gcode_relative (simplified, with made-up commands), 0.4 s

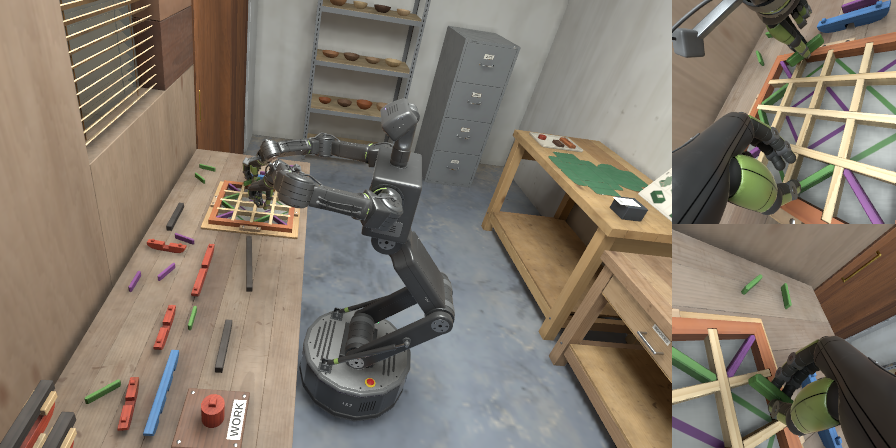R 607 -166 74, -1 -13 -99, 82 -57 6, 6, tips 16 35 124, 24 57 124, 6 56 125, -10 43 57, -21 41 52. L 495 40 94, -2 0 -100, -84 55 2, 17, tips 15 -31 125, 23 -63 126, 6 -63 125, -10 -40 65, -22 -40 58. Base. Camera 106 1431 984, 6 -84 -54, -98 -16 14

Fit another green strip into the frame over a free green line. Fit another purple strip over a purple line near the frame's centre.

T1 G91 G1 X-0.7 Y5.7 Z-5.7 A0.1 B0.2 C0.1 S0.0
T2 G91 G1 X-0.1 Y-0.1 Z0.1 A0.0 B0.0 C0.0 S16.8
T2 M100 (little) 0.9 0.8 1.0
